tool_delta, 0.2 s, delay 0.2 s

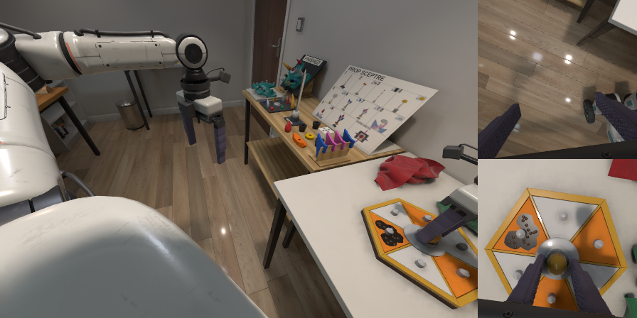R 477 411 205, 0 100 0, 96 0 26, 45. L -102 317 425, 0 100 0, 74 0 -67, 128. Base. Camera 468, 0 64 77, 100 0 0

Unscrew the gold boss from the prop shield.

R500500500500500499455 L500500500 B500500500
